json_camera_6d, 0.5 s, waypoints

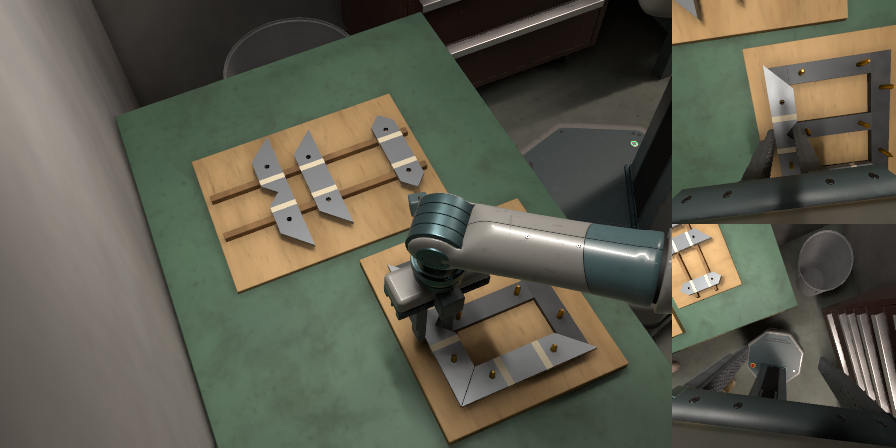R 265 -542 1156, 8 53 84, 12 -84 52, 128. L 139 145 1030, 7 53 84, 92 -36 15, 32. Base. Camera 998, -7 -53 -84
{"right": {"position": [0.265, -0.542, 1.156], "rotation": [-0.990, -0.059, 0.126, 0.117, -0.845, 0.523], "gripper": 0.128}, "left": {"position": [0.139, 0.145, 1.030], "rotation": [-0.377, -0.770, 0.515, 0.923, -0.355, 0.146], "gripper": 0.032}, "base": [0.000, 0.000, 0.000]}

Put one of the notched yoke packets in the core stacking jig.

{"right": {"position": [0.265, -0.542, 1.156], "rotation": [-0.990, -0.059, 0.125, 0.117, -0.845, 0.522], "gripper": 0.128}, "left": {"position": [0.140, 0.148, 1.032], "rotation": [-0.377, -0.770, 0.514, 0.923, -0.356, 0.144], "gripper": 0.047}, "base": [0.000, 0.000, 0.000]}
